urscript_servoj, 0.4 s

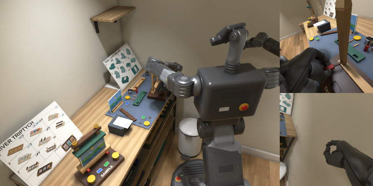R joints 69 75 -49 124 67 -67 37, 460 -292 1176, 26 5 -97, 94 20 26, 0, tips 32 78 95, 28 110 121, 6 40 64, -10 38 59, -22 37 55. L joints 87 24 -117 77 87 -105 -156, 462 273 918, 21 32 -93, 80 -59 -3, 9, tips 15 -33 124, 24 -56 125, 6 -58 125, -10 -42 56, -22 -41 51. Torso joints 374. Base. Camera -818 480 1860, 80 -3 -59, -8 -99 -7
servoj([1.2014, 1.3020, -0.8490, 2.1572, 1.1636, -1.1752, 0.6415]) # right
rq_move(255) # right
set_thumb([0.032, 0.078, 0.095]) # right
set_index([0.028, 0.110, 0.121]) # right
set_middle([0.006, 0.040, 0.064]) # right
set_ring([-0.010, 0.038, 0.059]) # right
set_little([-0.022, 0.037, 0.055]) # right
servoj([1.5220, 0.4160, -2.0378, 1.3365, 1.5173, -1.8357, -2.7220]) # left
rq_move(232) # left
set_thumb([0.015, -0.033, 0.124]) # left
set_index([0.024, -0.056, 0.125]) # left
set_middle([0.006, -0.058, 0.125]) # left
set_ring([-0.010, -0.042, 0.056]) # left
set_little([-0.022, -0.041, 0.051]) # left
set_torso([0.374])
set_base([0.000, 0.000, 0.0000])

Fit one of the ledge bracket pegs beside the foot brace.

set_ring([-0.010, 0.037, 0.059]) # right
set_little([-0.021, 0.037, 0.055]) # right
servoj([1.5214, 0.4209, -2.0395, 1.3291, 1.5120, -1.8374, -2.7192]) # left
rq_move(255) # left
set_thumb([0.017, -0.051, 0.117]) # left
set_index([0.022, -0.047, 0.121]) # left
set_middle([0.005, -0.049, 0.121]) # left
set_ring([-0.010, -0.043, 0.056]) # left
set_little([-0.021, -0.041, 0.051]) # left
set_base([0.000, 0.000, -0.0003])
